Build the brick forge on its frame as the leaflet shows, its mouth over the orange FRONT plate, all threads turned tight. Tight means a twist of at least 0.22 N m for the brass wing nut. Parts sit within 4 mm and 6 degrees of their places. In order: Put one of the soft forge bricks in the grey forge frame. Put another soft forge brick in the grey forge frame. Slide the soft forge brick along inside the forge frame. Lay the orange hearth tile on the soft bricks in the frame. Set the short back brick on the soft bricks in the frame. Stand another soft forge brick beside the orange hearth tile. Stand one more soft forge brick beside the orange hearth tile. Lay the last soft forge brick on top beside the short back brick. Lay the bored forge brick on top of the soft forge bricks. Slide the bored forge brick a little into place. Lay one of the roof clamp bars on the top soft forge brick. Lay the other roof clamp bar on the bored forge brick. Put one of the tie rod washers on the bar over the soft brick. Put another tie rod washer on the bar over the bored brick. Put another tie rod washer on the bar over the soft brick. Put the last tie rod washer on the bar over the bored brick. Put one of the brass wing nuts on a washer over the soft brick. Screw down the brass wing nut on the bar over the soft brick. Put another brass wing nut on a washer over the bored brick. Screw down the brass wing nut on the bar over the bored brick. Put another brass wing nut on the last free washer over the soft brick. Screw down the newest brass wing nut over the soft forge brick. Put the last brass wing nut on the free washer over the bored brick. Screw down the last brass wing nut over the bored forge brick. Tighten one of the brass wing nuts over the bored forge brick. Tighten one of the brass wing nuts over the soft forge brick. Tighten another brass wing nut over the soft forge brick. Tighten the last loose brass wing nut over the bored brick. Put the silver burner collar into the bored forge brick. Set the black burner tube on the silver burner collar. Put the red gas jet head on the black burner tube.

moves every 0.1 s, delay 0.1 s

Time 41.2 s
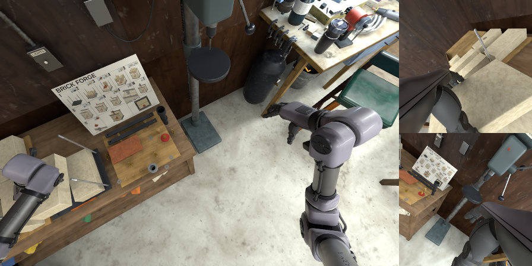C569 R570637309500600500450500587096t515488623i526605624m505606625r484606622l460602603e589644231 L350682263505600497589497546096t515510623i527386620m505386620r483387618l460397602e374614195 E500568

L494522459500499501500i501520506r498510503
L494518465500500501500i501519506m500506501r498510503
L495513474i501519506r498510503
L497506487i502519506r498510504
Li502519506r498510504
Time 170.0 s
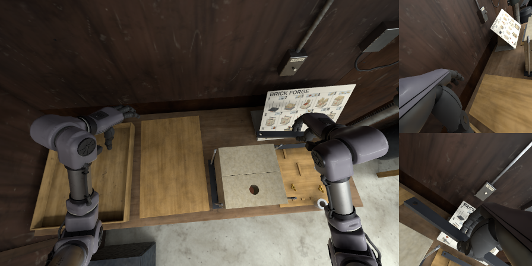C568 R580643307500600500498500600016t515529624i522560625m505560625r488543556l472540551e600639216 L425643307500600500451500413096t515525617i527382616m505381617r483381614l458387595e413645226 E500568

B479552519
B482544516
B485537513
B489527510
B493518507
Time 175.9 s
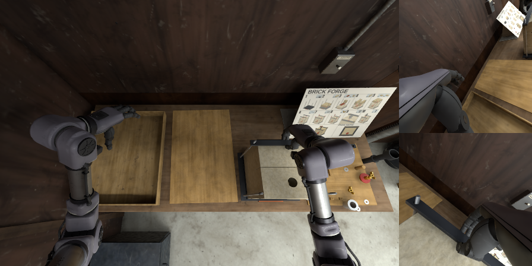C569 R589666307500600499496501600020t515527624i522562625m505562625r488543556l472540551e594645207 L434644309500600500450500413096t515525617i527382616m505381617r483381614l458387595e417646226 E500568

R505477504m500502500
R513471510500497500500t500496500i501506500m500506500r500499502l500499502
R520472515500495500500t500494500i501508500m500509500r500499505l500498505
R520478515501496500500t500496500r500499505l501498506
R515485512501497501500r500499505l500499505
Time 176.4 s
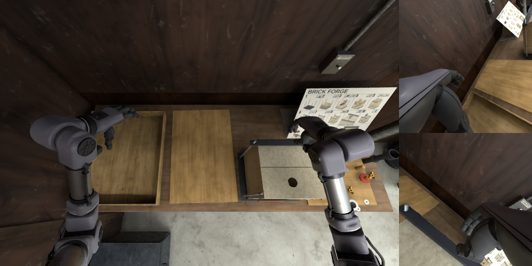C569 R593656310501600499493501600027t515524624i522567625m505566625r488542557l472540552e607638213 L434644309500600500450500413096t515525617i527382616m505381617r483381614l458387595e417646226 E500568

R508493506r500499505l500499504
Rr500499504
Rr500499503
hold
hold
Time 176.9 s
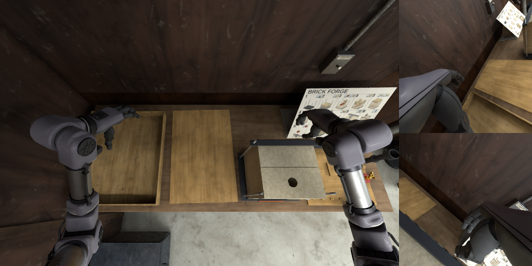C569 R599651314500600500490500599036t515521624i523572625m505572625r489540565l473537559e614632215 L434644309500600500450500413096t515525617i527382616m505381617r483381614l458387595e417646226 E500568

hold
hold
R499501500
hold
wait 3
B503493497
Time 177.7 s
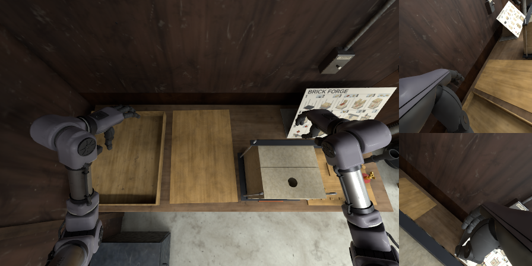C569 R598651314500600500490500599036t515521624i523572625m505572625r489540566l473537559e614632215 L434644309500600500450500413096t515525617i527382616m505381617r483381614l458387595e417646226 E500568

B509482491
B515470485
B520460479
B523452475
B526446473
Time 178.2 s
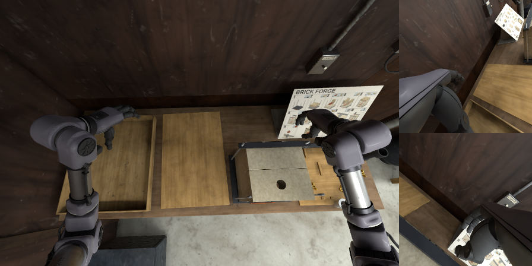C569 R600650314500600500490500600036t515521624i523572625m505572625r489540566l473537559e615631215 L436643310500600500449500414096t515525617i527382616m505381617r483381614l458387595e418644228 E500568

B527445473
B526448474
B523453476
B518462480
B513473486
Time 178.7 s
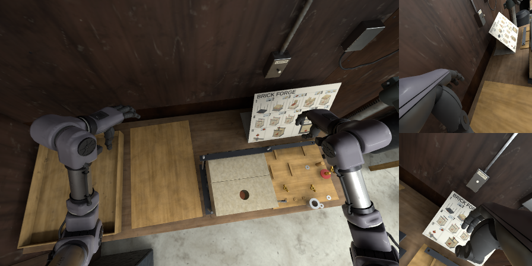C568 R600650315500600500491500600036t515521624i523572625m505572625r489540566l473537559e614632215 L435643312500600500449500414096t515525617i527382616m505381617r483381614l458387595e417645229 E500568

B508484492
hold
hold
hold
hold
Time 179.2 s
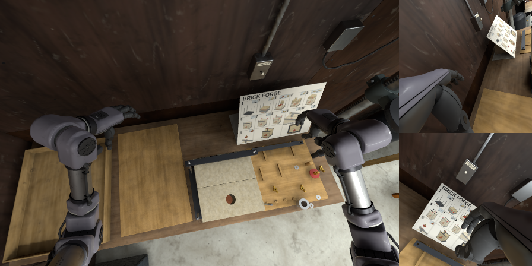C569 R597652312500600500491500600036t515521624i523572625m505572625r489540566l473537559e612633213 L433645309499600500449500414096t515525617i527382616m505381617r483381614l458387595e415647226 E500568

hold
hold
R504516503500499500500
R509532506500498500500
R512544507500498500500
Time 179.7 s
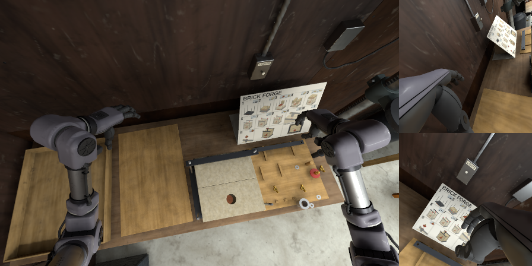C569 R598655313500600500490500600036t515521624i523572625m505572625r489540566l473537559e611634213 L433645309500600500449500414096t515525617i527382616m505381617r483381614l458387595e415647226 E500568

R514550508500498500500
R514553508501497500500
R513553509501497499500
R512555507
R508554505501499500500
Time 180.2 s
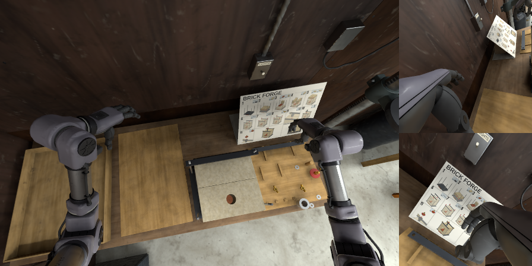C569 R606682317500600499485500599036t515521624i523572625m505572625r489540566l473537559e602641213 L433645309500600500449500414096t515525617i527382616m505381617r483381614l458387595e415647226 E500568

R505557503
R502555502
R500547501500500499500
R500537500
R500522500
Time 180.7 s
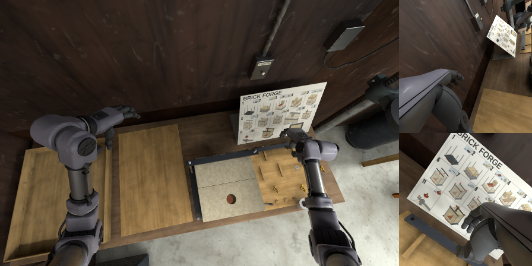C569 R608711318499600499484500599036t515521624i523572625m505572625r489540566l473537559e591645219 L433645309499600500449500414096t515525617i527382616m505381617r483381614l458387595e415647226 E500568

R500511500
hold
hold
hold
hold
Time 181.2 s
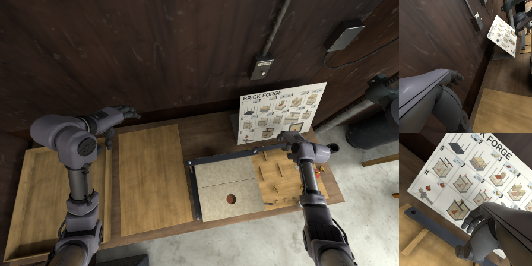C569 R608717319500600500484500599036t515521624i523572625m505572625r489540566l473537559e589646222 L433645309500600500449500414096t515525617i527382616m505381617r483381614l458387595e415647226 E500568

R500511500
R500521501
R500524501
R500520501
R500512500
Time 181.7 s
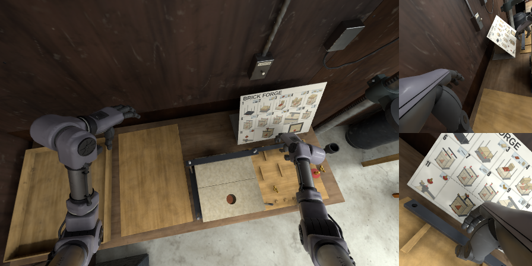C569 R608726319500600500484500599036t515521624i523572625m505572625r489540566l473537559e587646225 L433645309500600500449500414096t515525617i527382616m505381617r483381614l458387595e415647226 E500568

hold
hold
Rt500502500i500499500m500498500
Rt500505500i500496500m500495500
Rm500495500
Rt500504500i500496500m500495500
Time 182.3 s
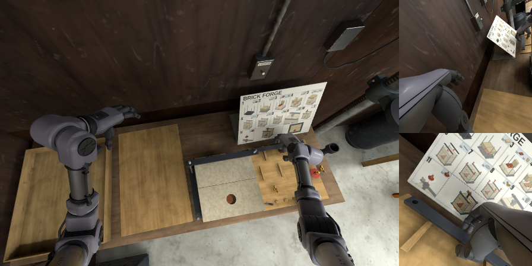C569 R608727319500600500484500599032t515523624i523571625m505570625r489540566l473537559e586646227 L433645309500600500449500414096t515525617i527382616m505381617r483381614l458387595e415647226 E500568

Rt500504500i500496500m500495500
Rt500504500i500496500m500495500
Rt500504500i500496500m500495500
Rt500504500i500496500m500499500
Rt500499500i500495500
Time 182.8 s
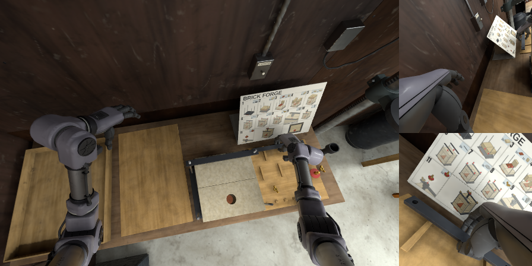C569 R608727319500600500484500599021t515528624i522565625m505564626r489540566l473537559e586646227 L433645309500600500449500414096t515525617i527382616m505381617r483381614l458387595e415647226 E500568

R500500500t500501500i500499500m500498499
Rt501512496i500495498m500492497r500500499l500500499
Rt502524492i499491496m500488495r500500497l500500498
Rt503531488i499486495m500485493l500500497
Rt503529488r500500497
Rr500500497l500500498
Rl500500498
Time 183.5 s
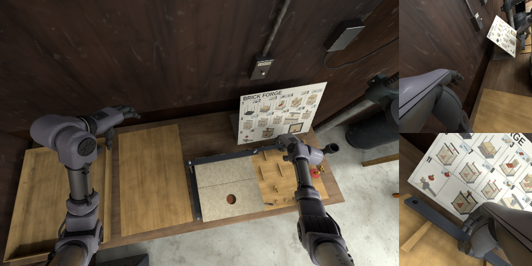C569 R608727319500600500484500599016t515531624i522562625m505562625r489540563l473537556e586646227 L433645309500600500449500414096t515525617i527382616m505381617r483381614l458387595e415647226 E500568

Rt504528489r500500497l500500498
hold
Rr500501497l500501498
hold
R500499501
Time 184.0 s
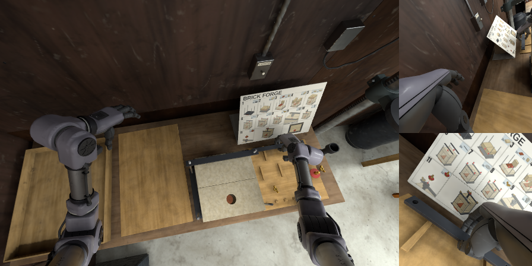C569 R608727319500600500484500599016t515531624i522562625m505562625r488541558l473538553e586646227 L433645309500600500449500414096t515525617i527382616m505381617r483381614l458387595e415647226 E500568

Rr500501499l500501498
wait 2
R500483501r500501499l500501499
R500466501
R501452501
R500444500
